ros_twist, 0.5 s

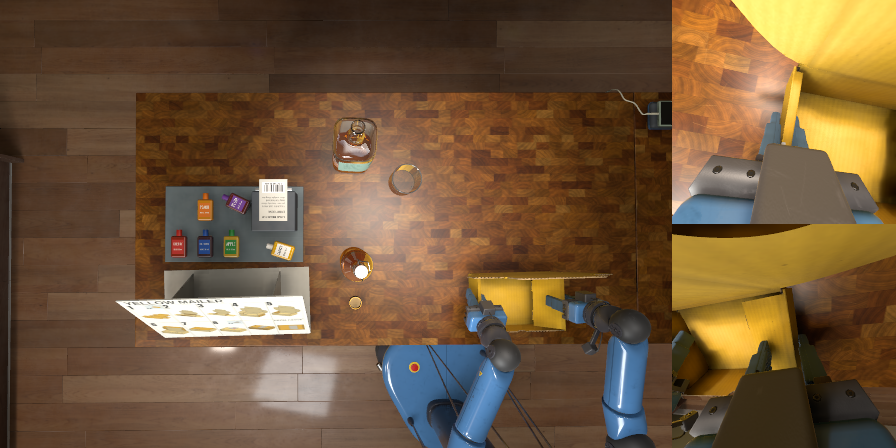R 505 -108 69, 8 15 -98, 5 -99 -15, 40. L 512 112 25, 51 2 -86, 4 -100 0, 13. Base. Camera 692 519 1175, 2 -1 -100, 1 -100 1

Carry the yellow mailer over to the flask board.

right_twist: {linear: {x: 0.033, y: -0.013, z: -0.055}, angular: {x: -0.33, y: -0.73, z: -0.01}}
right_gripper: {position: 0.040}
left_twist: {linear: {x: 0.000, y: 0.000, z: 0.000}, angular: {x: 0.00, y: 0.00, z: 0.00}}
left_gripper: {position: 0.008}
cmd_vel: {linear: {x: 0.000, y: 0.000}, angular: {z: 0.000}}
